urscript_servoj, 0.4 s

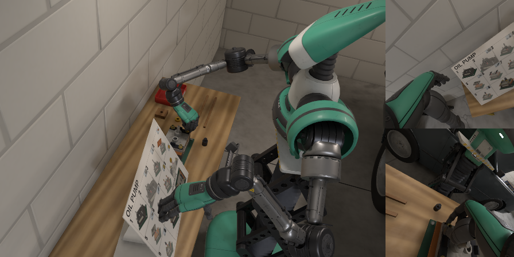R joints 59 33 -70 78 97 -103 -114, 404 -138 85, 0 0 -100, -93 37 0, 0, tips 20 39 123, 16 58 124, 6 44 70, -10 40 62, -21 40 56. L joints 2 56 41 118 66 -101 4, 372 465 343, 0 0 -100, -100 0 0, 96, tips 15 12 123, 21 -106 124, 4 -106 125, -13 -107 122, -28 -104 102. Torso joints 371. Base. Camera 390 1023 1132, 0 -74 -67, -99 -9 11
servoj([1.0356, 0.5727, -1.2140, 1.3562, 1.6939, -1.7924, -1.9959]) # right
rq_move(255) # right
set_thumb([0.020, 0.039, 0.123]) # right
set_index([0.016, 0.058, 0.124]) # right
set_middle([0.006, 0.044, 0.070]) # right
set_ring([-0.010, 0.040, 0.062]) # right
set_little([-0.021, 0.040, 0.056]) # right
servoj([0.0282, 0.9854, 0.7162, 2.0545, 1.1527, -1.7659, 0.0667]) # left
rq_move(0) # left
set_thumb([0.015, 0.012, 0.123]) # left
set_index([0.021, -0.106, 0.124]) # left
set_middle([0.004, -0.106, 0.125]) # left
set_ring([-0.013, -0.107, 0.122]) # left
set_little([-0.028, -0.104, 0.102]) # left
set_torso([0.371])
set_base([0.000, 0.000, 0.0000])

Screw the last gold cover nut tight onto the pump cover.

servoj([0.8843, 0.7926, -1.0878, 1.5895, 1.7302, -1.3799, -1.3977]) # right
set_thumb([0.018, 0.046, 0.121]) # right
set_index([0.017, 0.048, 0.121]) # right
set_middle([0.006, 0.044, 0.067]) # right
set_ring([-0.010, 0.042, 0.058]) # right
set_little([-0.021, 0.041, 0.054]) # right
servoj([0.0296, 0.9873, 0.7110, 2.0477, 1.1521, -1.7614, 0.0646]) # left
set_base([0.000, 0.000, -0.0005])
